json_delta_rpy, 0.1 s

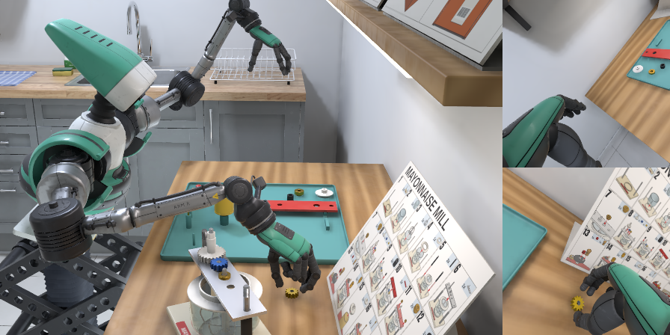R 603 -441 30, 1 1 -100, 98 -19 1, 34, tips 15 23 125, 24 71 125, 6 71 125, -10 41 66, -22 39 60. L 529 395 293, 0 1 -100, -94 34 1, 96, tips 15 12 123, 21 -106 124, 4 -106 125, -13 -107 122, -28 -104 102. Base. Camera 575 -1439 640, -5 94 -35, 100 5 0

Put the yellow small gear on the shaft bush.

{"right": {"position": {"x": 0.1, "y": -0.2, "z": -4.4}, "rotation": {"roll": 0.0, "pitch": 0.0, "yaw": -0.4}}}
